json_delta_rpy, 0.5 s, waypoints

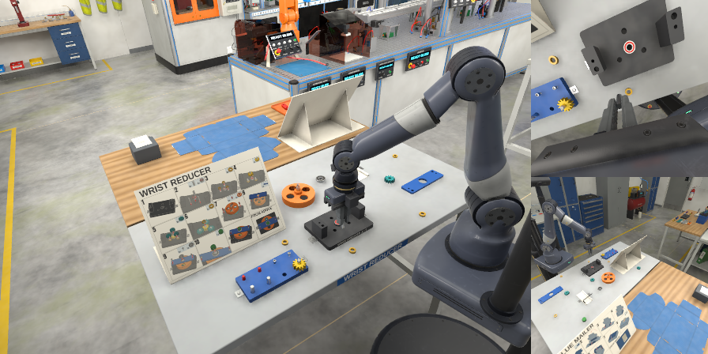R 369 221 122, 0 -1 -100, -25 -97 1, 11. Base. Camera -110 886 834, 65 -52 -56, -66 -74 -8

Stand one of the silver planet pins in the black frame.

{"arm": {"position": {"x": 0.6, "y": 0.6, "z": -0.3}, "rotation": {"roll": 0.4, "pitch": 0.2, "yaw": 0.1}, "grip": 0.00}, "base": {"forward": 20.0, "left": 39.6, "turn_left": -11.1}}
